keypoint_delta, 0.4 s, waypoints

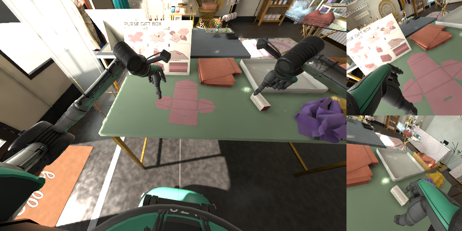R 377 330 389, -6 99 15, 84 -3 53, 46, tips 15 5 125, 15 88 126, 6 44 74, -10 40 66, -21 39 60. L -57 342 419, 23 97 -3, -14 0 -99, 69, tips 15 11 123, 15 -103 125, 6 -43 74, -10 -40 66, -21 -39 60. Base. Camera 1268, -2 80 60, 100 2 0

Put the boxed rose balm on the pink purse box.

R569550527492495539519498494t500500500i500500500m500500500r500500500l500500500 L569566553523494504522492495t500499500i500499500m500500501r500500500l500500500 B500500500
